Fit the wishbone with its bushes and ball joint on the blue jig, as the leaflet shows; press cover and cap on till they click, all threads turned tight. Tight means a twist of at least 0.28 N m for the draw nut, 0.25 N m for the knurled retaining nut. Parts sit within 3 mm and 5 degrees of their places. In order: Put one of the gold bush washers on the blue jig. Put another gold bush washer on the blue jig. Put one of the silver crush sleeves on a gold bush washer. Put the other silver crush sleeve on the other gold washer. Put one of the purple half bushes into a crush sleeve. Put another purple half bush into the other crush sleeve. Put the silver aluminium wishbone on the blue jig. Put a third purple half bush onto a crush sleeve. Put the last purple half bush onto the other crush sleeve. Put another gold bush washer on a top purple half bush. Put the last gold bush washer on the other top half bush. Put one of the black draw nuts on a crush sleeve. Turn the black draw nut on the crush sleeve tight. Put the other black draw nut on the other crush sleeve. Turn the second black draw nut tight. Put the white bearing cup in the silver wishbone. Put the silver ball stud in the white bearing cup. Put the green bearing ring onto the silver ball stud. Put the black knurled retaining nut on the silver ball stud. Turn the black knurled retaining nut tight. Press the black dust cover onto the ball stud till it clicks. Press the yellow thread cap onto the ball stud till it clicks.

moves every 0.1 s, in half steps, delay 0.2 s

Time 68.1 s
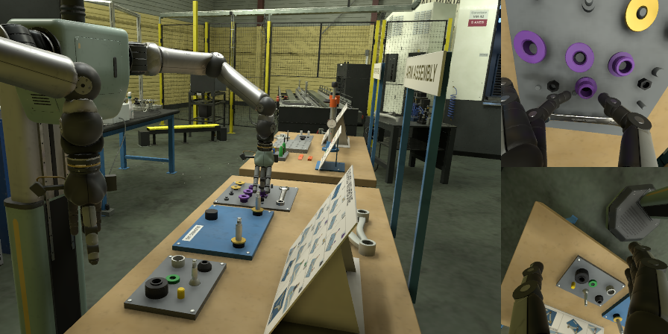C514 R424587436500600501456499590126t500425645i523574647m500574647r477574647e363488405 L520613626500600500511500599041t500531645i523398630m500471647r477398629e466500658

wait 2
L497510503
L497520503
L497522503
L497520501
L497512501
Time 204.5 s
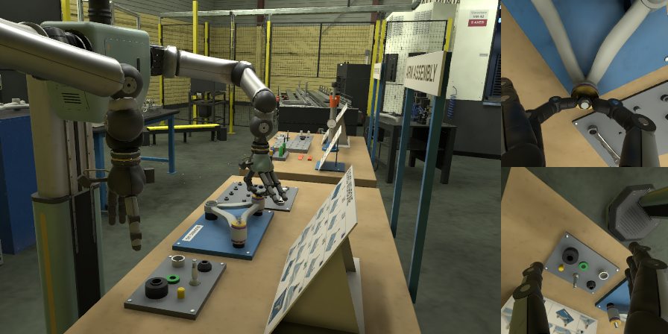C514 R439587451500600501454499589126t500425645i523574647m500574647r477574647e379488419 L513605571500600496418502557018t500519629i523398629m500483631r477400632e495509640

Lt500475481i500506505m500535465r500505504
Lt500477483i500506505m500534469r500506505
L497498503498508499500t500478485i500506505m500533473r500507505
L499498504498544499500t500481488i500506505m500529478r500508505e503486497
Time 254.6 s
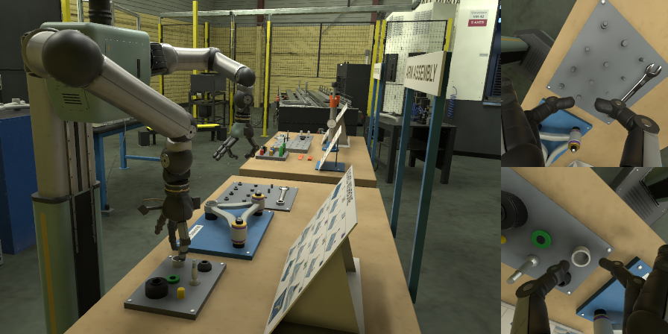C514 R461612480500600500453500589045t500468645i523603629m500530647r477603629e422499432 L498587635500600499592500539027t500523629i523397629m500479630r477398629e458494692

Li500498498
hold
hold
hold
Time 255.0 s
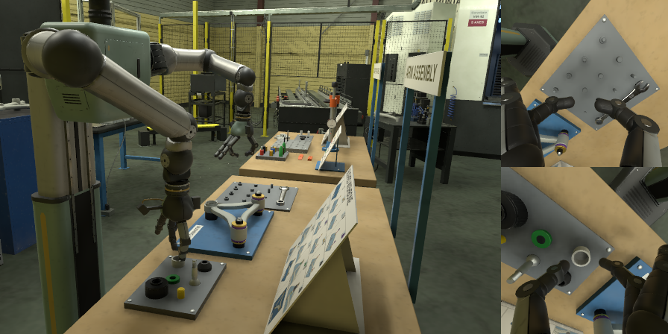C514 R461612480500600500453500589045t500468645i523603629m500530647r477603629e422499432 L498587638500600500589500546027t500523629i523399631m500479630r477398629e455495694

hold
L497496497
R496500499 L498496495
hold
hold
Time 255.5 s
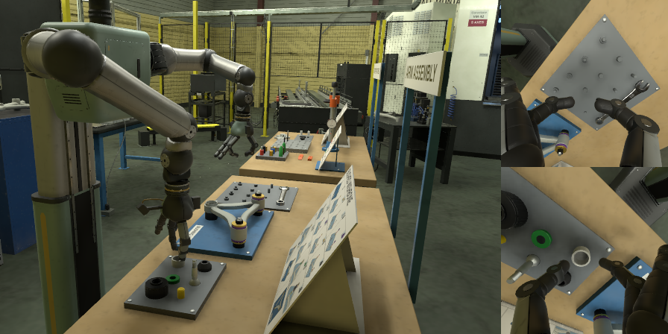C514 R461612480500600500453500589045t500468645i523603629m500530647r477603629e422499432 L498587638500600500589500546027t500523629i523399631m500479630r477398629e456495694

R496498499
hold
hold
hold
hold
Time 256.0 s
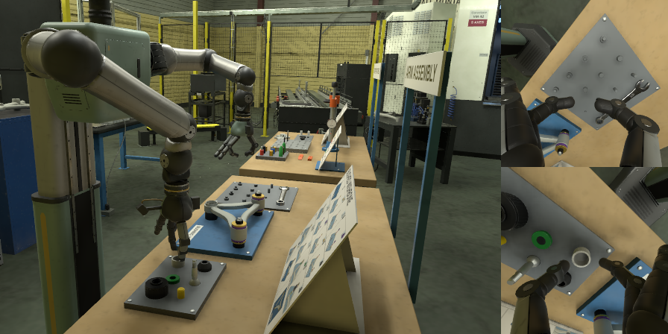C514 R460612480500600500453500589045t500468645i523603629m500530647r477603629e422499432 L498587638500600500589500546027t500523629i523399631m500479630r477398629e456495694

hold
hold
L496498499
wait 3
R501508496
R503518492
R500522494
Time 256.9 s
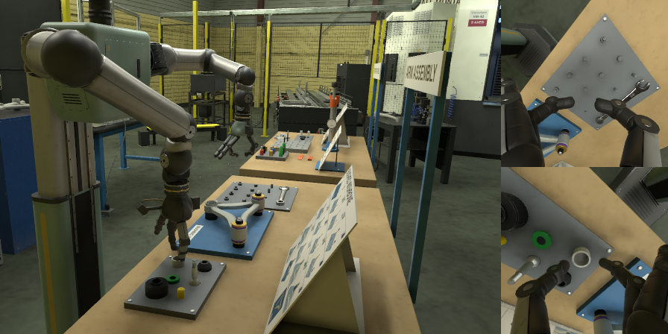C514 R461613479500600500453500589045t500468645i523603629m500530647r477603629e422500432 L497587638500600500589500546027t500523629i523399631m500479630r477398629e456495694

R499518497
R498510499
hold
hold
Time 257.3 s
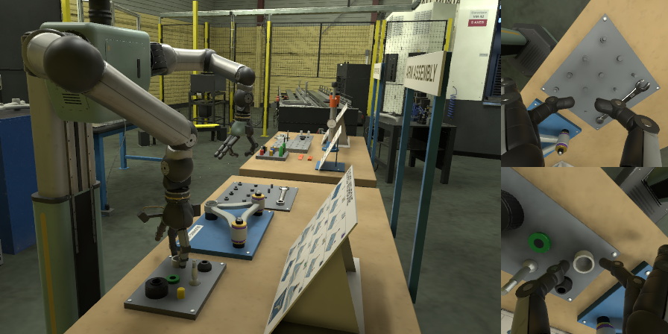C514 R461617478500600500453500589045t500468645i523603629m500530647r477603629e423502433 L498587638500600500589500546027t500523629i523399631m500479630r477398629e456495694

Rt500501500m500498500
Rt500505500m500495500
Rt500508500m500492500
Rt500511500m500495500
Rt500504500m500495500
Rt500505500m500495500
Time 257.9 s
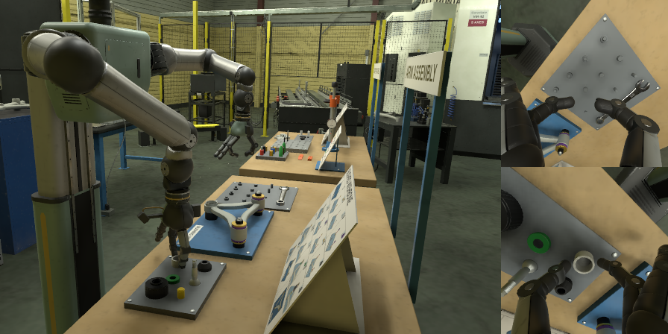C514 R461617479500600500453500589035t500473645i523603629m500525647r477603629e423502433 L498587638500600500589500546027t500523629i523399631m500479630r477398629e456495694

Rt500501500i500499501m500496499r500499501
Rt500505498i500496503m500491497r500496503
Rt500509497i500494505m500486495r500494505
Ri500494505m500486495r500494505
Rt500510497i500494505m500486495r500494505
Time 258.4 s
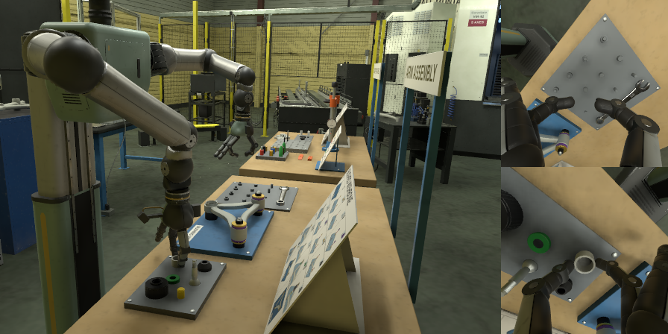C514 R461617479500600500453500589029t500476645i523600631m500522646r477600631e423502432 L497587638500600500589500546027t500523629i523399631m500479630r477398629e456495694

Ri500494505r500494505
Ri500493505m500486496r500493505
Ri500493504r500493504
hold
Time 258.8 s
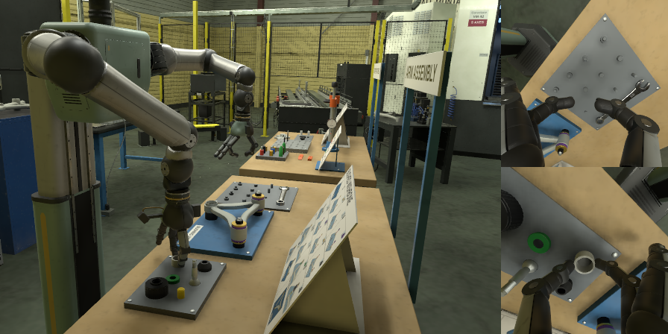C514 R461617479500600500453500589028t500477645i523594637m500522646r477594637e423502432 L498587638500600500589500546027t500523629i523399631m500479630r477398629e456495694

R498496499i500494504r500494503
R498480499i500493504r500493504
R499464502e499476497
R500458513i500497501r500494503e506474502
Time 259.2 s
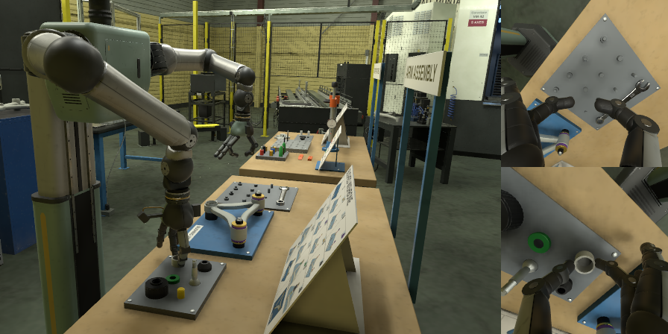C514 R461615478500600500453500588028t500477645i523585642m500522646r477585642e422501432 L498587638500600500589500546027t500523629i523399631m500479630r477398629e456495694

R501458526i500498501e516478508
R504466553i500497501r500497501e537486526
R508476577
R509482593
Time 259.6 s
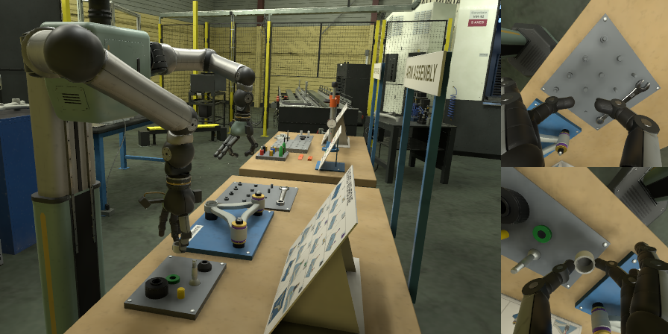C514 R462607485501600500454500589028t500477645i523580644m500522646r477579645e426496434 L497587638500600500589500546027t500523629i523399631m500479630r477398629e456495694

R511484600
R511486600
R511484600e566498575
R511484600e560498579
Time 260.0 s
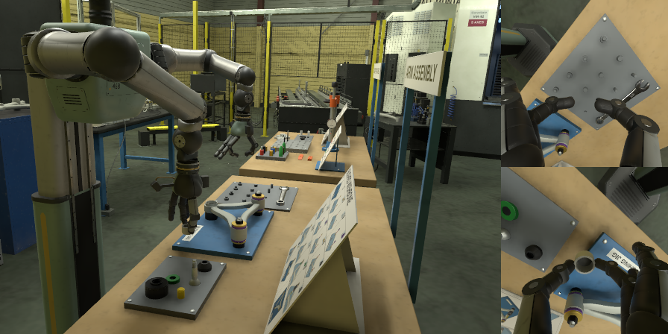C514 R465604506500600499454501589027t500477645i523578645m500522646r477578645e440497447 L498587638500600500589500546027t500523629i523399631m500479630r477398629e456495694

R511484600e556502580
R511484600502500501500e549502582
R512484600e546498585
R511484600
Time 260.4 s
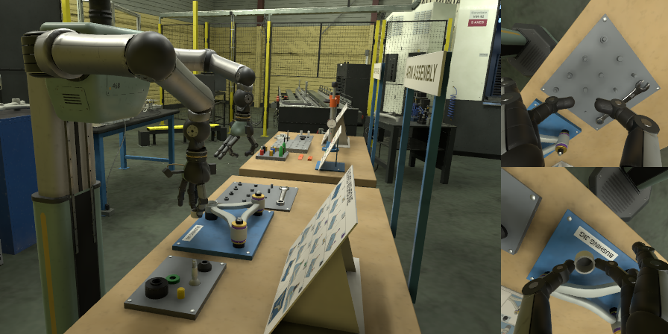C514 R468600528500600500454500589027t500477645i523578645m500522646r477578645e453497465 L498587638500600500589500546027t500523629i523399631m500479630r477398629e456495693

R509484599
R507484592
R507488581e519490582
R505498557e513478564
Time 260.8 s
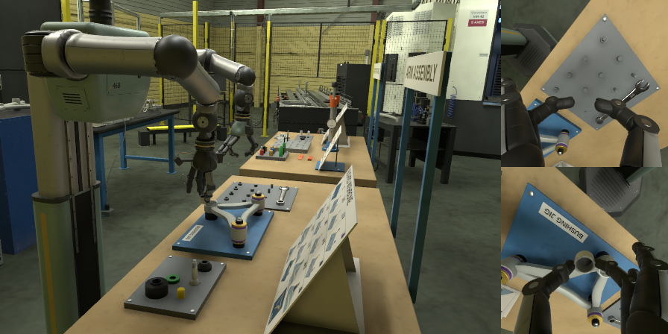C514 R471597550500600500454500589027t500477645i523578645m500522646r477578645e460497484 L498587638500600500589500546027t500523629i523399631m500479630r477398629e456495693

R503508533e507488545 Le503502497
R502514513
R499514504
R496514499
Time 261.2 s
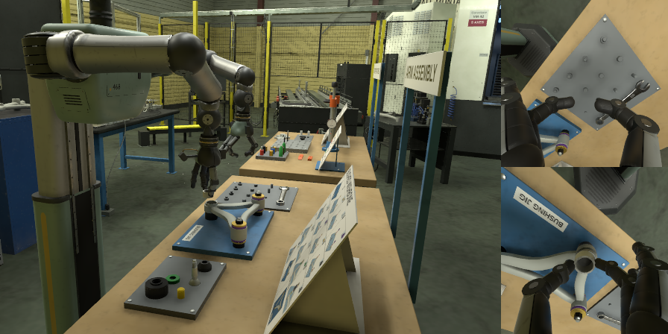C514 R472598559500600500454500589027t500477645i523578645m500522646r477578645e462494494 L498587638500600500589500546027t500523629i523399631m500479630r477398629e456495693

hold
R498500499
hold
hold
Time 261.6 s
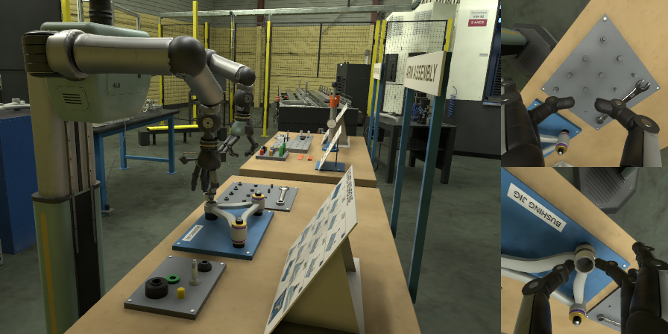C514 R472600559500600500454500589027t500477645i523578645m500522646r477578645e462496494 L498587638500600500589500546027t500523629i523399631m500479630r477398629e456495693

hold
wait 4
R497498497
hold
hold
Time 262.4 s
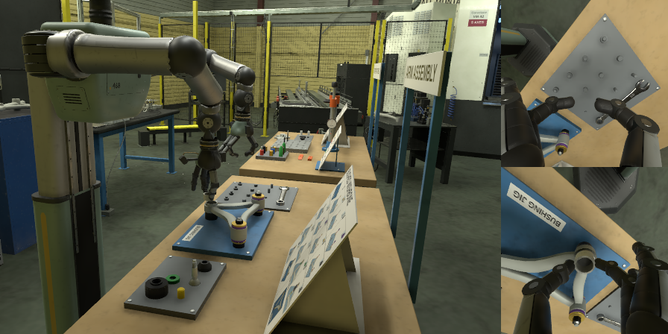C514 R472600559500600500454500589027t500477645i523578645m500522646r477578645e462496494 L498587638500600500589500546027t500523629i523399631m500479630r477398629e456495693

hold
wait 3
R505502504
R512506509499500502500
R511508506
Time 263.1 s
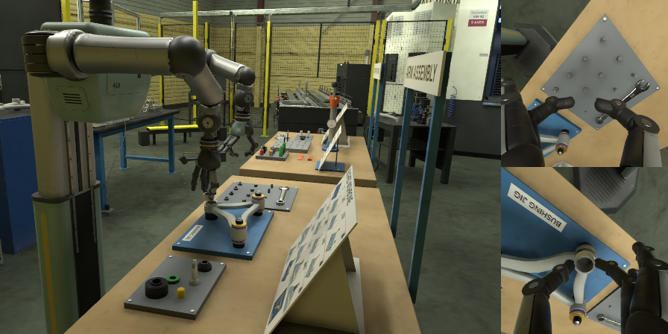C514 R473601559500600500454500589027t500477645i523578645m500522646r477578645e463496494 L497587638500600500589500546027t500523629i523399631m500479630r477398629e456495693

R507508505
hold
R498500499
hold
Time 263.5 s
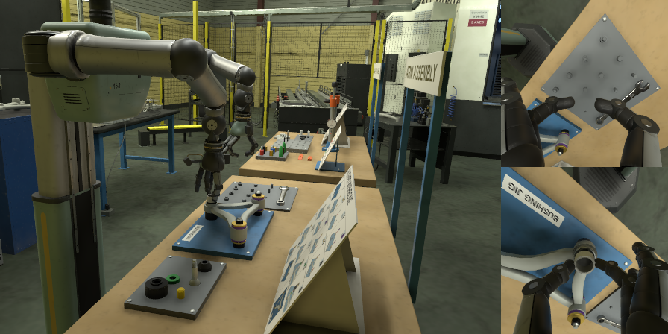C514 R475602561499600500454500589027t500477645i523578645m500522646r477578645e463497497 L498587638500600500589500546027t500523629i523399631m500479630r477398629e456495693

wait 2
R498502499
hold
R496504499
hold
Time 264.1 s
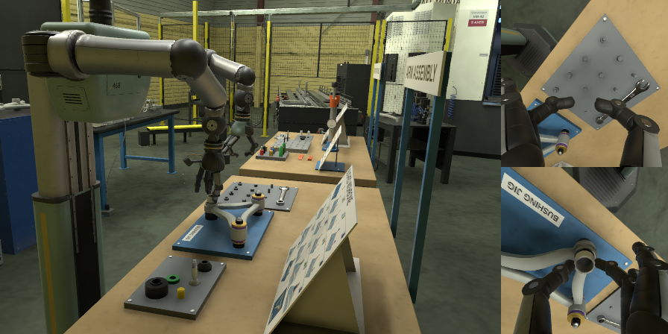C514 R475603561499600500454500589027t500477645i523578645m500522646r477578645e463498497 L498587638500600500589500546027t500523629i523399631m500479630r477398629e456495693

R496502499
R498502499
R499504497
R499504497
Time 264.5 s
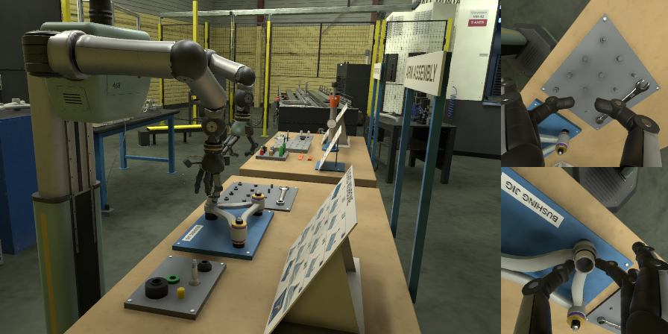C514 R475604561499600500454500589027t500477645i523578645m500522646r477578645e463498497 L498587638500600500589500546027t500523629i523399631m500479630r477398629e456495693

hold
R496502499
hold
hold
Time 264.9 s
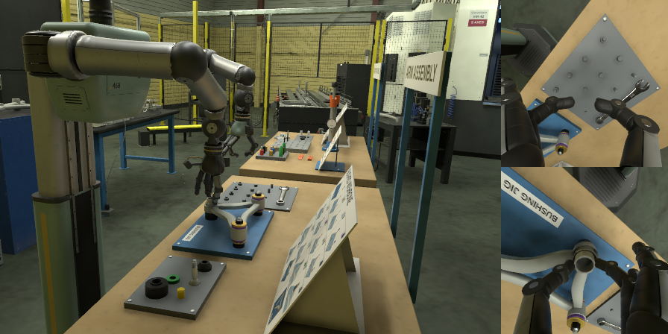C514 R475605560499600500453500589027t500477645i523578645m500522646r477578645e463499497 L498587638500600500589500546027t500523629i523399631m500479630r477398629e456495693

hold
Rt500505499m500493498
Rt500501500m500499500
Rt500499500m500501500
hold
Rt500499500m500500499
Rt500499500m500501500
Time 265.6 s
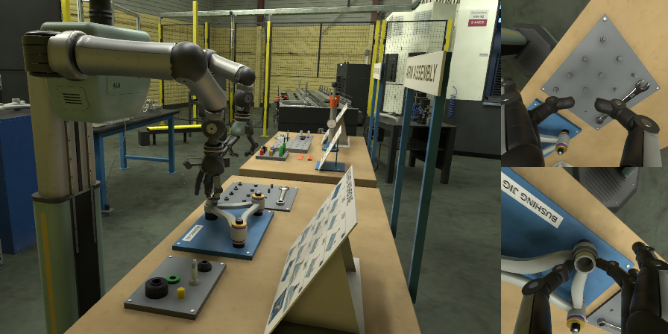C514 R475605560499600500454500589031t500476645i523578645m500524647r477578645e463499497 L498587638500600500589500546027t500523629i523399631m500479630r477398629e456495693

Rt500495500m500504500
hold
Rt500497500i500507497r500507497
Ri500515491r500514492
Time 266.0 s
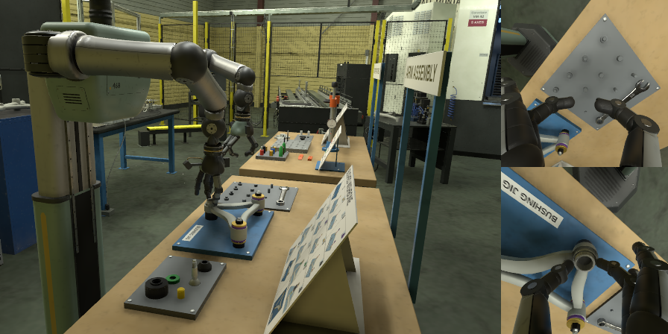C514 R475605560499600500454500589037t500472645i523578645m500527647r477578645e463499497 L498587638500600500589500546027t500523629i523399631m500479630r477398629e456495693

R499488497t500499500i500516491r500514492
R498468495i500513491r500513491
R497458484t500504500i500512491m500496500r500514490
R498460465t500505500m500495500
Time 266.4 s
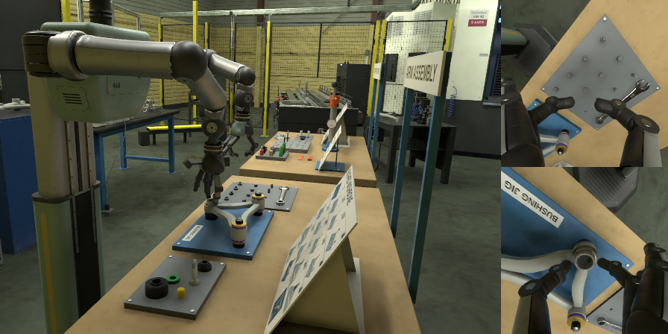C514 R475602560499600500454499589039t500471645i523596635m500528647r477592637e463497496 L498587638500600500589500546027t500523629i523399631m500479630r477398629e456495693

R496474441t500505500m500495500
R498490418t500502499m500497499r500501499e485482431
R497500403t500505499i500499500m500492498r500498502e478488420
R496502399t500501500i500500499m500499500r500500499e472490418 Le503496497
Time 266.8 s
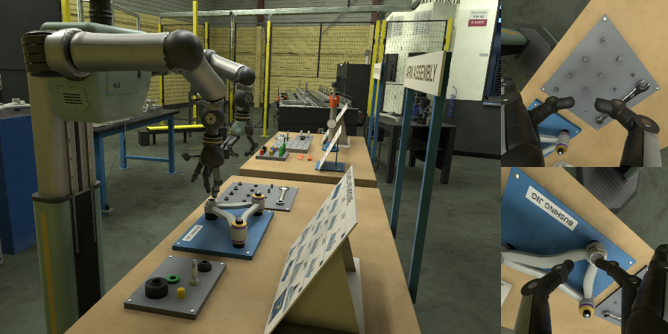C514 R475596548499600500454500589030t500475645i523602630m500523646r477603629e460492484 L497587638500600500589500546027t500523629i523399631m500479630r477398629e456495693

R496502399t500504499i500499500m500495499r500499501e468492418
R497502397t500500501i500502498m500502501r500501499e464490423
R496502399i500501500r500503497
R498502399r500502498
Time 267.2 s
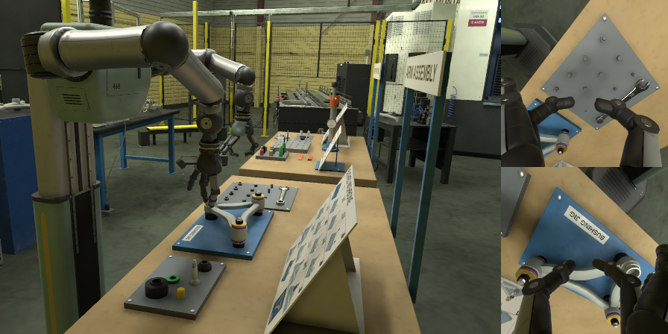C514 R474597526499600500453499589023t500478644i523601630m500519646r477600631e453490466 L498587638500600500589500546027t500523629i523399631m500479630r477398629e456495693

R496504399t500499500i500501500r500502498
R497504397r500503497
R497502397r500503497
R497502397e449490447
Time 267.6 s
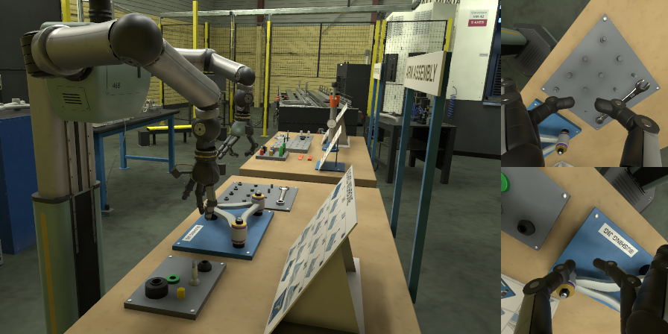C514 R474598504499600500453499588026t500477645i523602630m500521646r477600631e442489450 L498587638500600500589500546027t500523629i523399631m500479630r477398629e456494693

R497502397e448490451
R498502399e448496456
R497502397499502497500e445498457
R496502401e448502462
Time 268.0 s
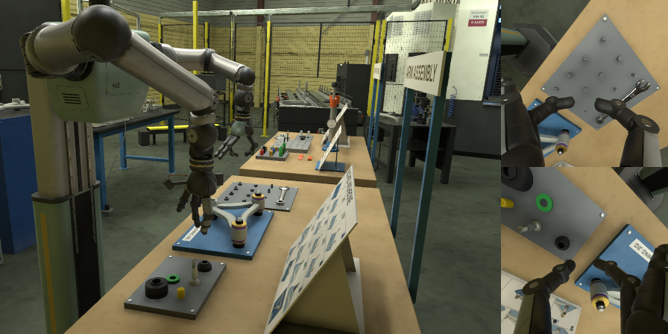C514 R474599482499600500453499589027t500477645i523601630m500521646r477600631e430488438 L497587638500600500589500546027t500523629i523399631m500479630r477398629e456495694

R497504408e451516465
R499506421e461522473
R497512444e478514485
R498522470
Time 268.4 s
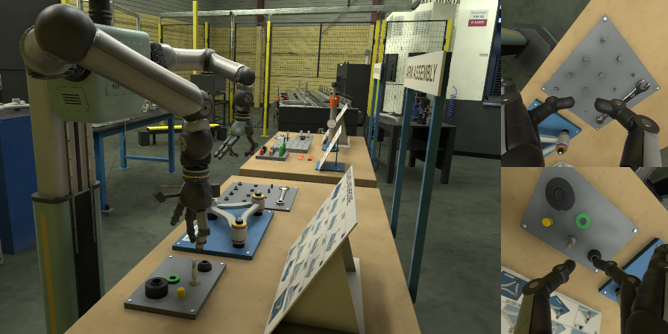C514 R474600462500600500454500589027t500477645i523601630m500521646r477600631e419490430 L497587638500600500589500546027t500523629i523399631m500479630r477398629e456494693

R500520489
R499512497
hold
hold
